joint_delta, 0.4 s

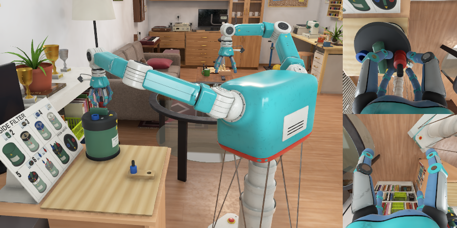R joints 127 66 -96 101 -55 90 147, 428 -208 320, 0 0 -100, 0 100 0, 126, tips 0 -73 123, 72 0 123, 0 72 123, -72 0 123. L joints 104 71 -97 53 -69 94 1, 555 502 250, 0 0 -100, 100 -2 0, 43, tips 0 28 123, 29 0 123, 0 -28 123, -28 0 123. Torso joints 341. Base. Camera -588 1041 685, 71 -59 -38, -64 -77 0

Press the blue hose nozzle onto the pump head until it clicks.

R501499500500500500501500m500500500 L557514510484490571491501t500500499i501500500m500499500r499500500
